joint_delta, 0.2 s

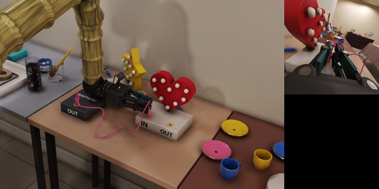R joints 108 6 8 91 -90 -95 -16, 730 -439 89, -8 -99 -7, -100 8 -1, 13. Torso joints 658. Camera -335 -832 819, 80 31 -52, 39 -92 5

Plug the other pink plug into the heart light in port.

R495502501497499508501487
